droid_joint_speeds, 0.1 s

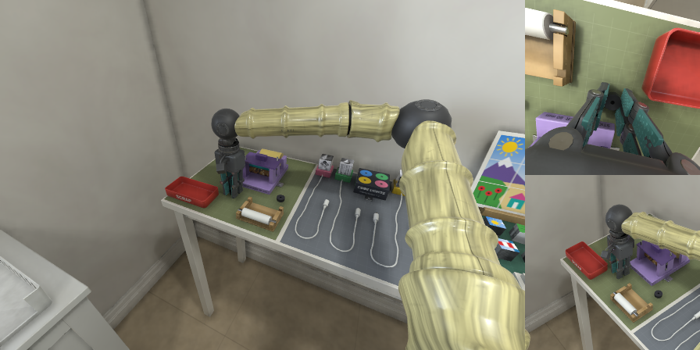R joints 110 47 72 105 102 84 -69, 733 -209 24, 0 0 -100, 83 56 0, 23. Torso joints 450. Base. Head -25 34. Camera 131 -38 497, 75 -35 -56, -42 -91 0

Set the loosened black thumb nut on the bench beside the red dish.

[0.00, 0.00, 0.00, 0.00, 0.00, 0.00, 0.00, 1.00, 0.000, 0.000, 0.000, 0.00, 0.00, 0.00]
